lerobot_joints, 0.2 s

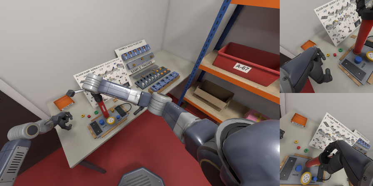R joints -7 64 -59 67 24 -81 50, 584 95 998, 0 0 -100, 99 15 0, 38, tips 16 20 124, 24 73 125, 6 73 125, -10 40 59, -21 39 54. L joints 76 46 -83 88 57 -54 14, 526 286 892, 1 -34 -94, -100 -3 0, 19, tips 17 -23 106, 17 -71 108, 6 -43 74, -10 -40 66, -21 -39 60. Torso joints 638. Base. Camera 110 -23 1498, 64 -21 -74, -31 -95 0
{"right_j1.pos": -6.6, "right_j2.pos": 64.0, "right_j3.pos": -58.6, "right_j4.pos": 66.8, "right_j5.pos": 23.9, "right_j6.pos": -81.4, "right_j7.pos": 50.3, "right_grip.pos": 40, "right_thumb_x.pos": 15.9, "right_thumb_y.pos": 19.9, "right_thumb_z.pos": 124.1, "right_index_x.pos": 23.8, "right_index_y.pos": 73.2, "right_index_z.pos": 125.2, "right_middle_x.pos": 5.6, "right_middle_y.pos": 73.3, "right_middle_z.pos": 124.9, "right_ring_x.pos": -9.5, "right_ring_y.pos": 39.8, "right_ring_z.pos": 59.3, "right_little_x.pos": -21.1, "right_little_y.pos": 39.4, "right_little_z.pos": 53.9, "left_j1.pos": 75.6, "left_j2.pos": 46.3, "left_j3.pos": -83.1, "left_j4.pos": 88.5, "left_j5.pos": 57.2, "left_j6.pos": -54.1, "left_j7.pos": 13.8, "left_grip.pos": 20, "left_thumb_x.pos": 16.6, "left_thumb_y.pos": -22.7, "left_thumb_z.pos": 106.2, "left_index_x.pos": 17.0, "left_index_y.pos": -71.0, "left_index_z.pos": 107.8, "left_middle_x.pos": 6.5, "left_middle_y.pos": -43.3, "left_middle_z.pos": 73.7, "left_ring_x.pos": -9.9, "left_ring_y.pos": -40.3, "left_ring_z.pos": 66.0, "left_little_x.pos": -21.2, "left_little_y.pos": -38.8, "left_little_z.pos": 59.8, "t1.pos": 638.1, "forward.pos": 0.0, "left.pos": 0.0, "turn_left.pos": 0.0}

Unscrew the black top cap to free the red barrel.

{"right_j1.pos": -0.8, "right_j2.pos": 63.1, "right_j3.pos": -57.7, "right_j4.pos": 67.8, "right_j5.pos": 37.4, "right_j6.pos": -71.2, "right_j7.pos": 23.1, "right_grip.pos": 25, "right_thumb_x.pos": 17.6, "right_thumb_y.pos": 54.3, "right_thumb_z.pos": 112.6, "right_index_x.pos": 21.7, "right_index_y.pos": 54.8, "right_index_z.pos": 120.2, "right_middle_x.pos": 5.6, "right_middle_y.pos": 55.9, "right_middle_z.pos": 118.9, "right_ring_x.pos": -9.6, "right_ring_y.pos": 40.4, "right_ring_z.pos": 57.5, "right_little_x.pos": -20.9, "right_little_y.pos": 39.9, "right_little_z.pos": 52.8, "left_j1.pos": 75.7, "left_j2.pos": 46.3, "left_j3.pos": -83.1, "left_j4.pos": 88.5, "left_j5.pos": 57.2, "left_j6.pos": -54.0, "left_j7.pos": 13.7, "left_grip.pos": 20, "left_thumb_x.pos": 16.2, "left_thumb_y.pos": -21.9, "left_thumb_z.pos": 106.5, "left_index_x.pos": 17.2, "left_index_y.pos": -71.7, "left_index_z.pos": 108.2, "left_middle_x.pos": 6.5, "left_middle_y.pos": -43.3, "left_middle_z.pos": 73.8, "left_ring_x.pos": -9.9, "left_ring_y.pos": -40.1, "left_ring_z.pos": 65.3, "left_little_x.pos": -21.0, "left_little_y.pos": -38.7, "left_little_z.pos": 59.9, "t1.pos": 638.5, "forward.pos": -0.1, "left.pos": 0.0, "turn_left.pos": 0.0}
